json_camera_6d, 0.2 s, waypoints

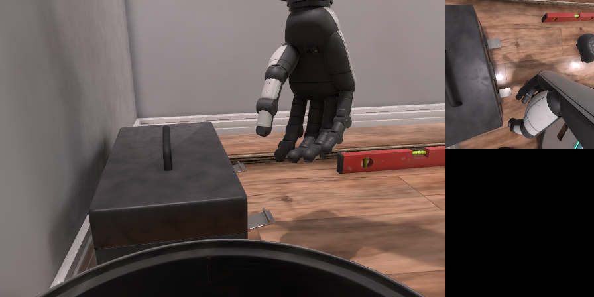R 81 -16 565, -39 86 -32, 52 49 70, 55, tips 21 29 176, 30 105 178, 6 105 178, -18 106 173, -39 109 155. Camera 405, -3 -94 -33
{"arm": {"position": [0.081, -0.016, 0.565], "rotation": [-0.760, -0.101, 0.642, 0.522, 0.494, 0.696], "gripper": 0.055, "thumb": [0.021, 0.029, 0.176], "index": [0.030, 0.105, 0.178], "middle": [0.006, 0.105, 0.178], "ring": [-0.018, 0.106, 0.173], "little": [-0.039, 0.109, 0.155]}}

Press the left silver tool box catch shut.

{"arm": {"position": [0.094, -0.006, 0.576], "rotation": [-0.666, -0.102, 0.739, 0.563, 0.581, 0.588], "gripper": 0.055, "thumb": [0.021, 0.029, 0.176], "index": [0.030, 0.105, 0.178], "middle": [0.006, 0.105, 0.178], "ring": [-0.018, 0.106, 0.173], "little": [-0.039, 0.109, 0.155]}}
